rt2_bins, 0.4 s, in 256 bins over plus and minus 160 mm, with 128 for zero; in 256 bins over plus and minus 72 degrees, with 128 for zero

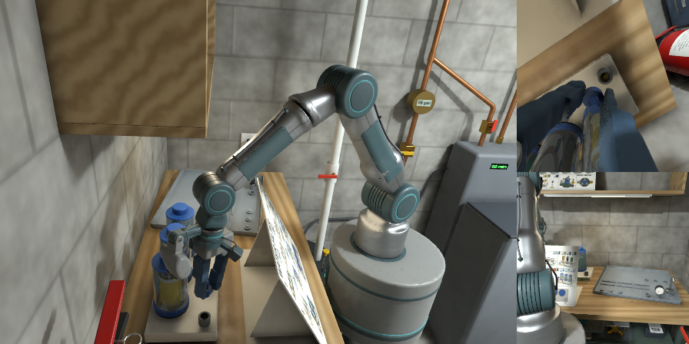R 385 480 114, 3 13 -99, 31 94 13, 26. Base. Camera 51 1014 720, 34 -84 -42, -91 -40 7

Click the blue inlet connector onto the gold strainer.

0 122 146 117 128 127 128 204 128 128 128
